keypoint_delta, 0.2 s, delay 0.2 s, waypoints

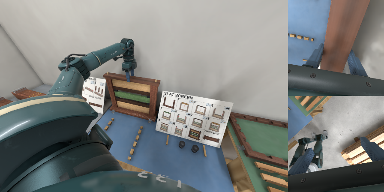R 543 102 -143, 0 100 0, 75 0 -67, 110. L -94 312 603, 0 100 0, 30 0 95, 54. Base. Head 42 38. Camera 646, 0 61 79, 100 0 0

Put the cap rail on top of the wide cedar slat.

R500499500 L500500500506500517495499483 B500500500 E499500
